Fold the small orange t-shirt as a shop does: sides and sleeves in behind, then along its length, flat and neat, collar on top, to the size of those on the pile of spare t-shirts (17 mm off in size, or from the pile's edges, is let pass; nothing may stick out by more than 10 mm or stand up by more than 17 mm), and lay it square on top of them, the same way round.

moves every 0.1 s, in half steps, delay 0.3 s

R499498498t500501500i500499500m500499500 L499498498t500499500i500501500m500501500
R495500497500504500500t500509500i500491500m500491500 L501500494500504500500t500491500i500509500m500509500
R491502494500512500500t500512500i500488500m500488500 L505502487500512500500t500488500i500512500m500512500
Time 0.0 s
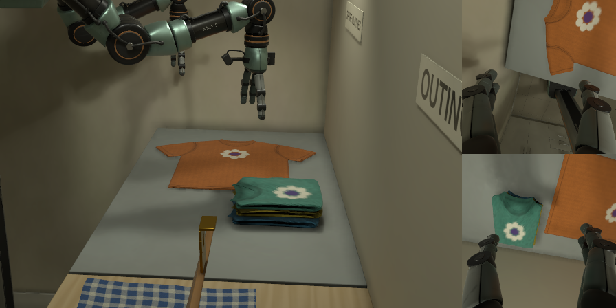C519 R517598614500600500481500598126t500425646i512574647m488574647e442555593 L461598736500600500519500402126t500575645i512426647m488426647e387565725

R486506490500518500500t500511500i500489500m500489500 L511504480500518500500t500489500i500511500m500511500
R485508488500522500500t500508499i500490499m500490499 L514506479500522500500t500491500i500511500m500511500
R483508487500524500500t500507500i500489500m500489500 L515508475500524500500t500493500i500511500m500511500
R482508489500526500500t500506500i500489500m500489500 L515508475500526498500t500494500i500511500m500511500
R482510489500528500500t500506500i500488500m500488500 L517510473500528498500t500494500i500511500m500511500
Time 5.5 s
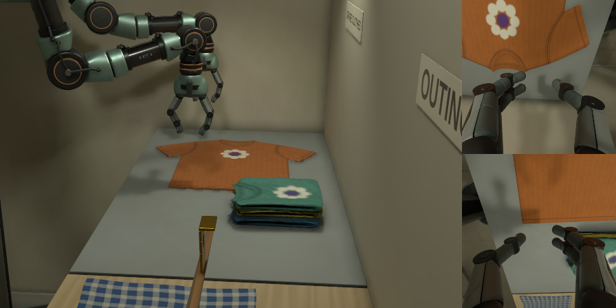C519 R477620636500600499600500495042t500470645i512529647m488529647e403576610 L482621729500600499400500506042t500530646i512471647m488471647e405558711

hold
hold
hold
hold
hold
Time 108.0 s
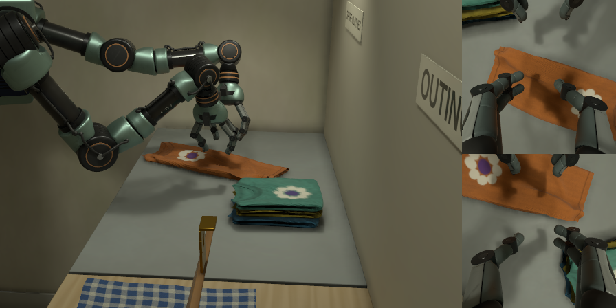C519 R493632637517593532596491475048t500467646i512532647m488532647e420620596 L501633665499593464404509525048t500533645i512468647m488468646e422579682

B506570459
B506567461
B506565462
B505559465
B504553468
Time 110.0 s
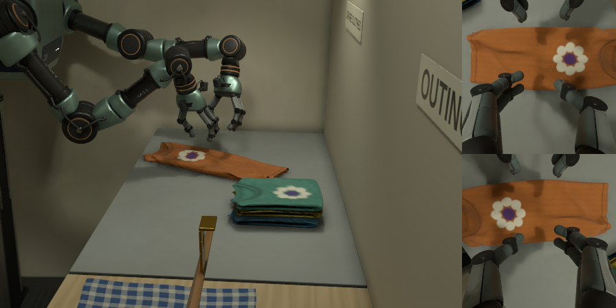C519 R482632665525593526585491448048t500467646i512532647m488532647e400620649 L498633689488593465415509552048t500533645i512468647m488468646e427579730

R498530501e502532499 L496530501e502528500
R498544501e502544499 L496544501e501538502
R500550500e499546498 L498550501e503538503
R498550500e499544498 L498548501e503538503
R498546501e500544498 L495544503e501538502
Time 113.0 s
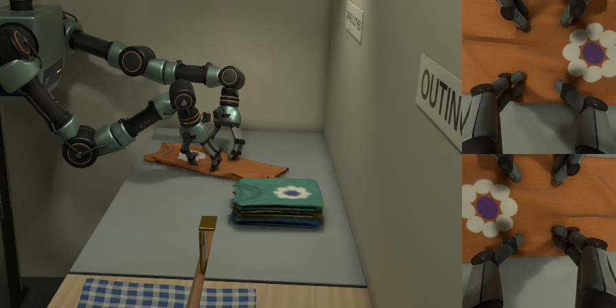C519 R484656666524593527586492450048t500467646i512532647m488532647e400638648 L498656688489594467414508550048t500533645i512468647m488468646e428593730

hold
hold
Rt500501500i500499500m500499500 Lt500499500i500501500m500501500
Rt500505500i500495500m500495500 Lt500495500i500505500m500505500
R500506500
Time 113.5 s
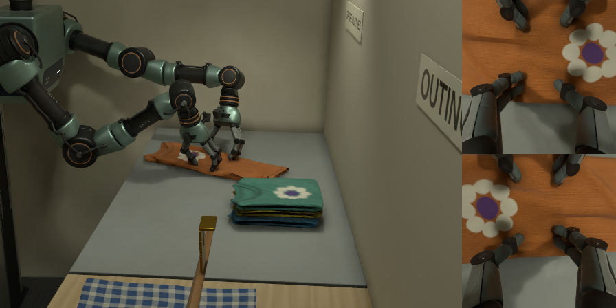C519 R484656666524593527586492450048t500467645i512532647m488532647e400638648 L498656688490594467414508550048t500533646i512468647m488468647e428594730

Ri500495500m500495500 Lt500495500i500505500m500505500
Rt500505500i500495500m500495500 L496506501t500495500i500505500m500506500
Ri500495500m500495500 Lt500495500i500505500
Rt500504500i500495500m500495500 L496506501t500495500i500505500m500506500
R498506501t500504500i500495500m500495500 Lt500495500i500505500m500506500
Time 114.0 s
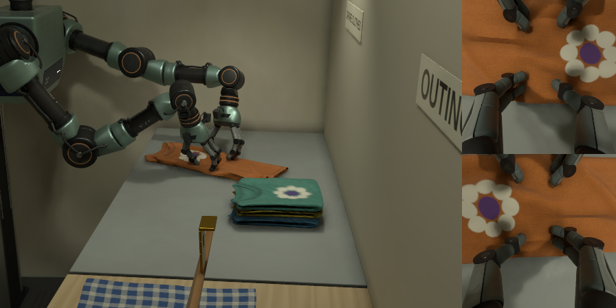C519 R485656666525593528586492450040t500471645i512527647m488529647e400638648 L498656688490594467414508550039t500528646i512473647m488471647e428594730

Rt500504500i500495500m500495500 Lt500495500i500505500
Rt500504500i500495500 Lt500495500i500505500m500506500
Rt500504500i500495500m500495500 Lt500495500i500505500
Rt500504500i500495500 L493508502t500495500i500505500m500505500
R498506501500500502500t500504500i500495500m500496500 Lt500495500i500505500m500506500
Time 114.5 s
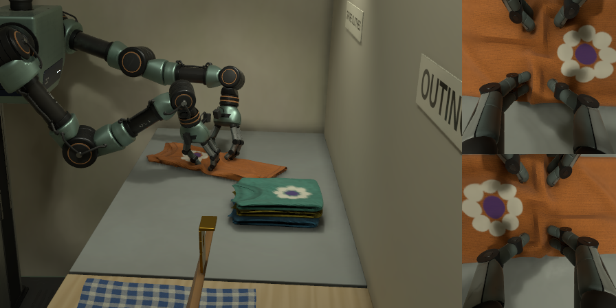C519 R485656666525593527586492450029t500476645i512521647m488524646e400638648 L498656688490594467414508550027t500522646i512479647m488476647e428593730

Rt500504500i500495500m500496500 Lt500495500i500505500
R500508502t500504500i500495500m500496500 Lt500495500i500505500m500506500
Rt500504500i500495500m500496500 Lt500495500i500505500m500501500
R498506501t500504501i500495500m500496501 Lt500495500i500505500
Rt500504501i500495500 Lt500494500i500506500
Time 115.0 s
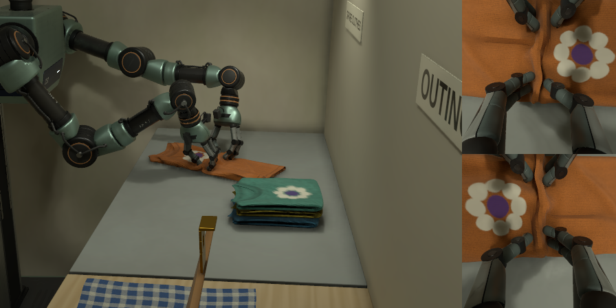C519 R485656666525593527586492450018t500482645i512514647m488521646e400638649 L498656687490594467414509550016t500516646i512486647m488481647e428593730

Rt500505500i500495500m500496500 L493506502t500494499i500506499
Rt500506500i500494500m500495500 Lt500494499i500507499
Rt500507499i500494499m500495500 Li500508499
Rt500504499i500493499m500495500 L493508502t500498499i500503499
Rt500501499i500495499m500495500 Lt500494497i500506497m500504499
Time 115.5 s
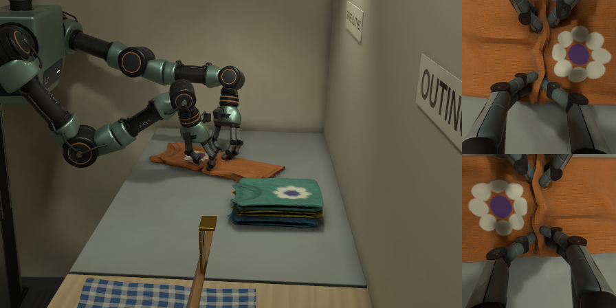C519 R485656666525593527586491450009t500487646i512508647m488517647e400638649 L498656687490594467414509550007t500510646i512491648m488481646e428593730

Rt500506498i500495498m500498499 Lt500490496i500509496m500506499
Rt500510496i500493496m500496498 L493506502t500488495i500510495m500508498
R496508501t500513495i500491496m500494498 L493506502i500510496
hold
Ri500490496
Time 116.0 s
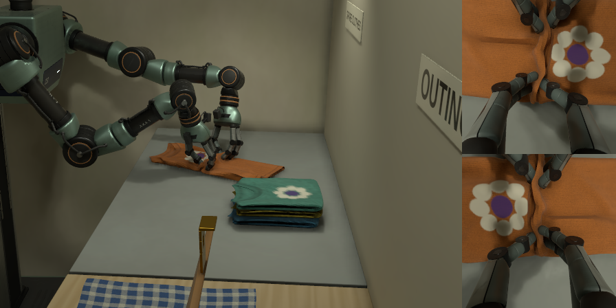C519 R485656666525593527586491450006t500487647i512506648m488514647e400638649 L498656687490594467414509550005t500509646i512491648m488482646e428593730

L493508502
hold
hold
L493506502
hold
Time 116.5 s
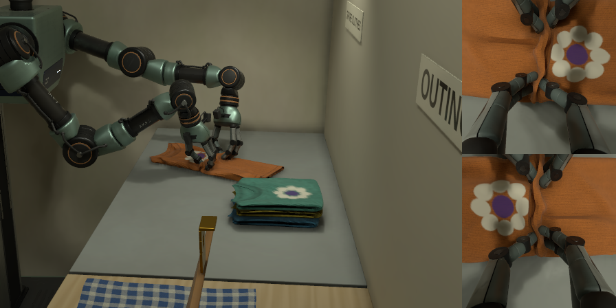C519 R485656666525593527586492450004t500489646i512507648m488514646e400638649 L498656687490594467414509550003t500508646i512491648m488484646e428593730

R498508501
L493508502
hold
Lm500505499
hold
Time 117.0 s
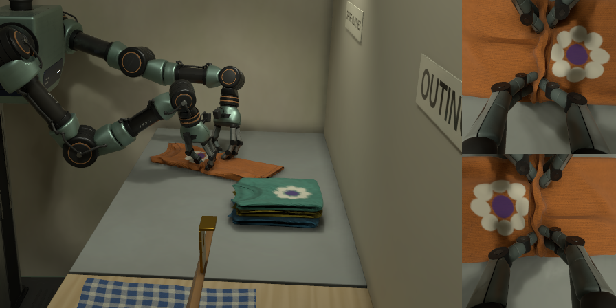C519 R485656666525593527586492450004t500489646i512507648m488514646e400638649 L498656687490594467414509550003t500508646i512491648m488484646e428593730

hold
hold
L493506502
hold
R498506500 L493508502
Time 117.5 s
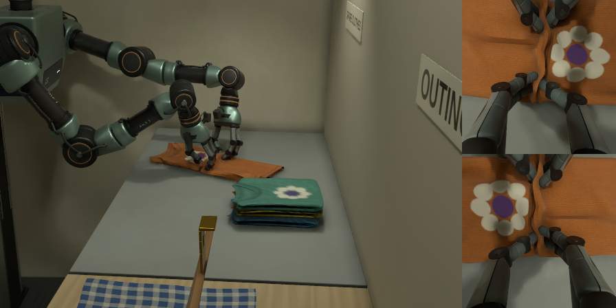C519 R485656666525593527586492449004t500489646i512507648m488514646e400638649 L498656687490594467414509550003t500508646i512491648m488484646e428593730

hold
R498508501
hold
hold
hold
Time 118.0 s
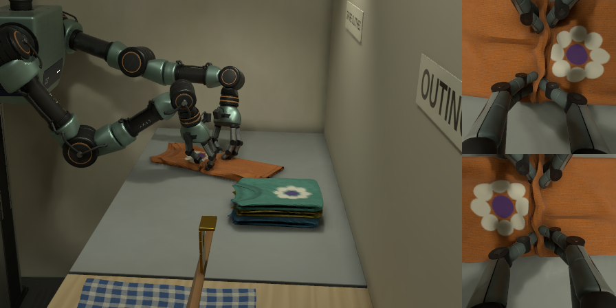C519 R485656666525593527586492450004t500489646i512507648m488514646e400638649 L498656687490594467414509550003t500508646i512491648m488484646e428593730

hold
hold
R496506501 L493506502
R496496501e500490500 L493498502e502488500
R498482501e500474498 L493482502e502472500
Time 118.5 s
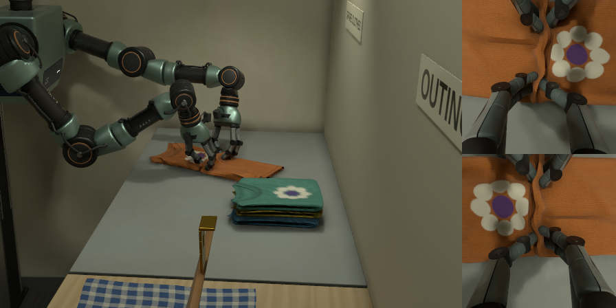C519 R485656666525593527586492450004t500489646i512507648m488514646e400638649 L498656687490594467414509550003t500508646i512491648m488484646e428593730

R498464501m500495498e502460499 L493462502e500460500
R496446501e504452499 L493446502e500458500
R496442501e506452500 L491442502e500458500
R498450500e504454499 L493450502e502454500
R500454500e504454499 L496454501e502452500
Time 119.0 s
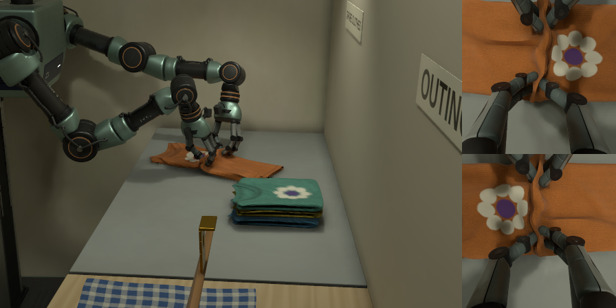C519 R485652666524593527586492450004t500489646i512507648m488513646e400634649 L498652688489594467414508550003t500508646i512491648m488484646e428589730

R500458500e502456499 L496456501e502452500
R498456501e502456499 L496456501e502452500
R498458501e502456500 L494456500e502452500
R498462501e500456500 L493460502e503448503
R498474501e497464497 L493474502e505450503
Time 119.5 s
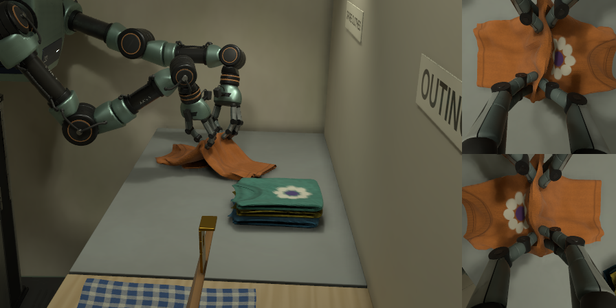C519 R485638666524593527586492450004t500489646i512507648m488513646e400622649 L498638687489594467414508550003t500508646i512491648m488484646e428579730

L495488503e505470503
hold
hold
hold
hold
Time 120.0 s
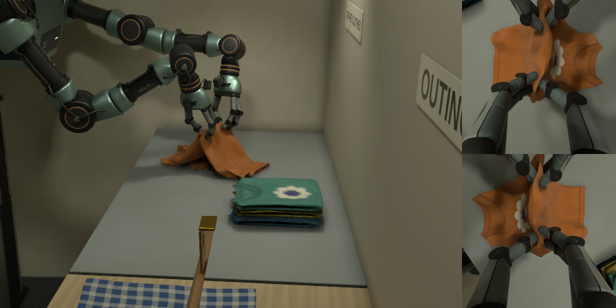C519 R485632666524593527586492450004t500489646i512507648m488513646e399613649 L498632687489594467414508550003t500508646i512491648m488484646e428568730

hold
hold
hold
R498498500
R498494500 L494492500e502490500
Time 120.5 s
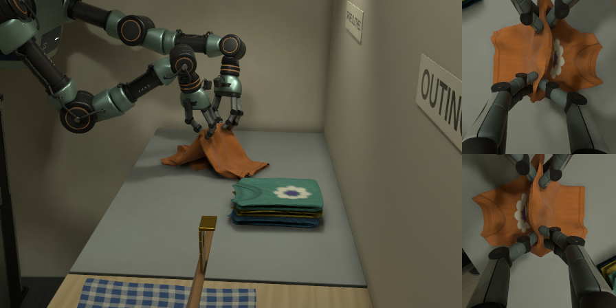C519 R485632666524593527586492450004t500489646i512507648m488513646e399613649 L498632688489594467414508550003t500508646i512491648m488484646e428569730

R498482500e502482499 L494482500e502478500
R498470501e502470499 L495468503e502466500
R498458501e504460499 L493458502e501458502
R496450501e504454499 L493448502e500456500
R498442501e508452500 L493440502e500458500
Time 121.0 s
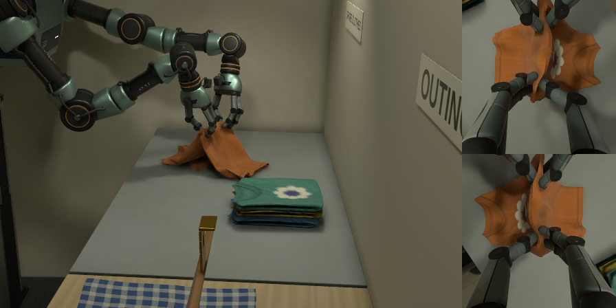C519 R485630666524593527586492450004t500489646i512507648m488513646e399612649 L498631687489594467414508550003t500508646i512491648m488484646e428567730

R498446501e506454500 L493446502e500456500
R498452500e504454499 L493452502e502452500
R498458500e502456499 L493458502e504450501
R498454500e504454499 L496452501e504450501
R498458501e502456499 L495456503e504452501
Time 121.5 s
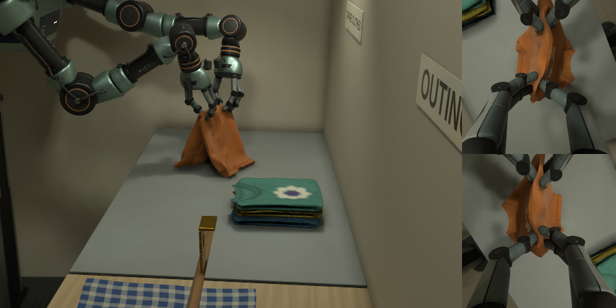C519 R485617666524593527586492450004t500489646i512507648m488513646e400600649 L498618687489594467414508550003t500508646i512491648m488484646e428558730

R498456501e502456499 L493454502e502452500
R498456501e502454499 L493454502e502450500
R498454501e504454499 L494454500e504448501
R498456501e502456499 L494456500e504450501
R498458501e502456499 L493456502e504452501
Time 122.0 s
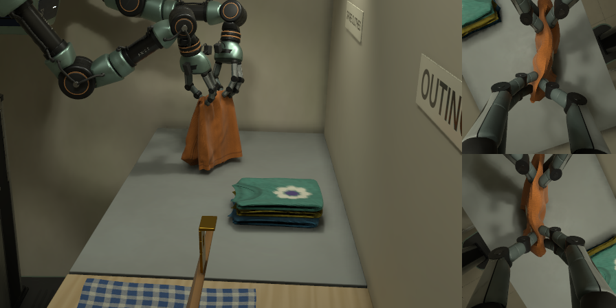C519 R485606666524593527586492450004t500489646i512507648m488513646e400589649 L498606688489594467414508550003t500508646i512491648m488484646e428546730

R498454500e504454499 L495452503e501450502
R496454501e502456499 L495454503e503450503
R498454501e504456499 L493456502e504450501
R498460501e502458499 L493460502e502452500
R498464500e500458498 L493462502e503450503
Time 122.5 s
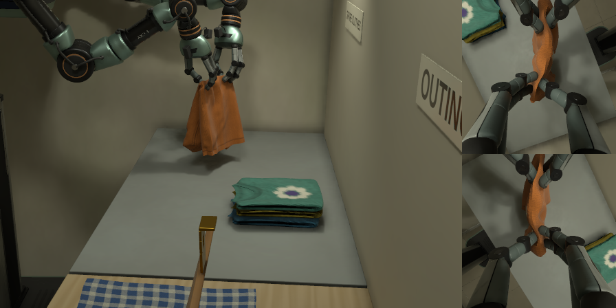C519 R485594666524593527586492450004t500489646i512507648m488513646e400578649 L498594687489594467414508550003t500508646i512491648m488484646e428535730

R498474500e499464498 L493472502e505450503
R498484501 L493484502e503468503
R496494501 Le504486501
hold
hold
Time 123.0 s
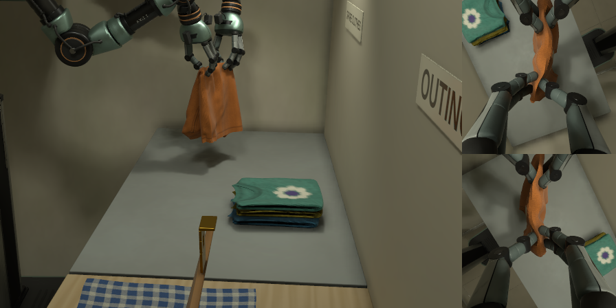C519 R485586666524593527586492450004t500489646i512507648m488513646e399567649 L498586687489594467414508550003t500508646i512491648m488484646e428523730

hold
hold
hold
hold
hold
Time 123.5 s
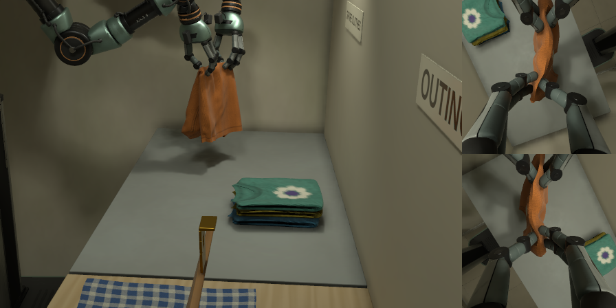C519 R485586666524593527586492450004t500489646i512507648m488513646e399567649 L498586688489594467414508550003t500508646i512491648m488484646e428522730

hold
hold
hold
hold
hold
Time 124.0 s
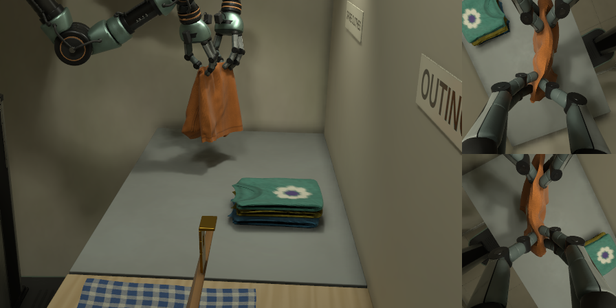C519 R485586666524593527586492450004t500489646i512507648m488513646e399567649 L498586688489594467414508550003t500508646i512491648m488484646e428522730

hold
hold
hold
R501500504500496500500 L494496507500498500500
R502502507500492500500 L495496513500494500500
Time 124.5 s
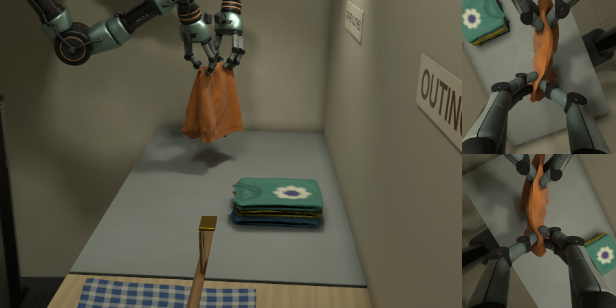C519 R485586666524593527586492450004t500489646i512507648m488513646e399567649 L498586687489594467414508550003t500508646i512491648m488484646e428522730

R504500509500490500500 L494498517498492500500
R505498512499490498500 L493498519498490500500
R507496514499490498500 L493498521500488500500
R507496514500490500500 L495496521500488498500
R509496515500488500500 L494498523500488498500
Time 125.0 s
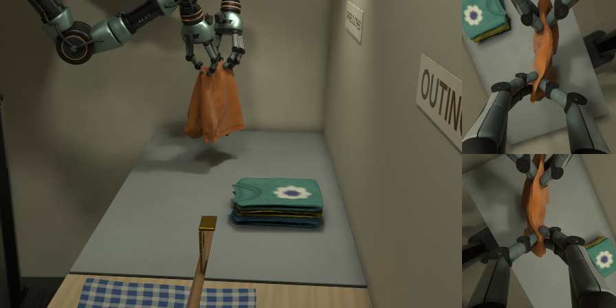C519 R486586667523593528589492454004t500489646i512507648m488513646e400566649 L498586690491593466412508546003t500508646i512491648m488484646e427527730

R509498515500486500500 L495498521500488500500
R510498517500484498500 L495498521500486500500
R510498517500486498500 L496498524498486500500
R510498517500486498500 L495498526498484500500
R510498519500484500500 L495496526500484500500
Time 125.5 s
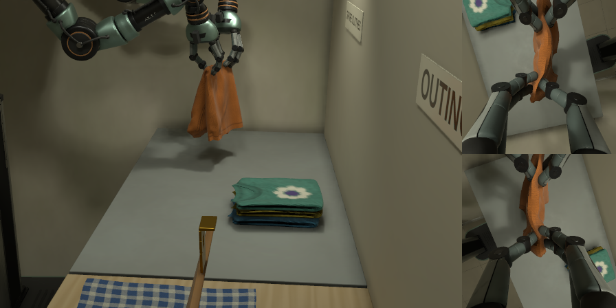C519 R488586671520593530593492464004t500489646i512507648m488513646e403564650 L498586695495594465407508536003t500507646i512491648m488484646e423536732

R510496519498484500500 L494496525500486500500t500491496
R510498519499484498500 L494498523500486500500
R512498519500484498500 L494498523498484500500
R510498517500486500500 L494498523499484498500
R510496517500486500500 L496498522500486498500
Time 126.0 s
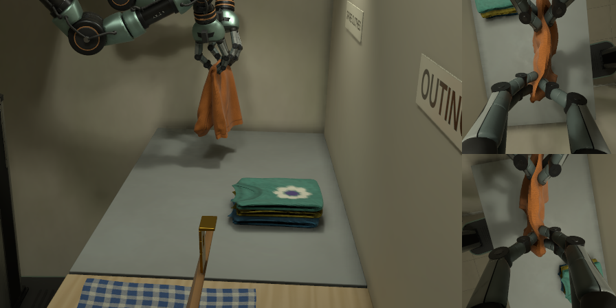C519 R492586676516593532597491478003t500489646i512507648m488513646e407560651 L498586701500593464403509522003t500507646i512491648m488484646e419543734

R510496517500486498500 L497498520500486500500
R510496517500488498500 L497496520500488500500
R509498515500488498500 L495498519500488500500
R507498514500488498500 L494498517500488500500
R505498512500490500500 L494496515500490500500
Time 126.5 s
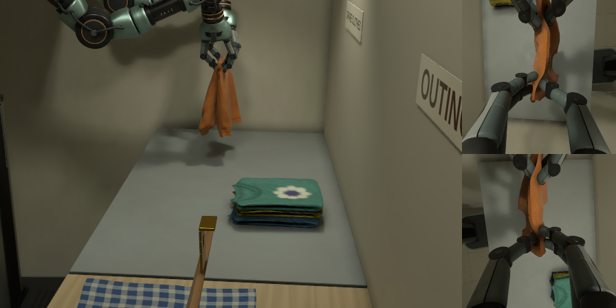C519 R495586680513593534599490490003t500489646i512507648m488513646e412556653 L497586707506593464401510510003t500507646i512491648m488484646e416548736

R505498512500490500500 L495498513500490500500
R506496510500492500500 L498498510500492498500
L499498506
hold
hold
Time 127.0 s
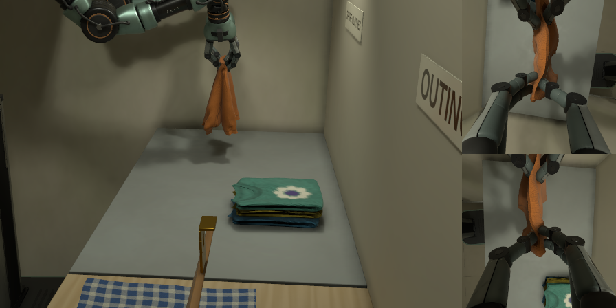C519 R498586684509593536600490500003t500489646i512507648m488513646e415552654 L497586711510593465401510499003t500507646i512491648m488484646e414551738

hold
hold
hold
hold
hold
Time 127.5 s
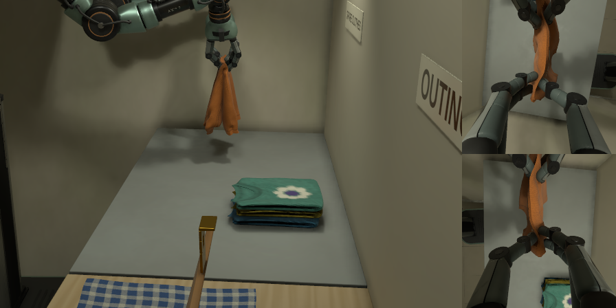C519 R498586684509593536600490501003t500489646i512507648m488513646e416552654 L497586712511593465401511498003t500507646i512491648m488484646e414552738

hold
hold
hold
B499495500
B499486499
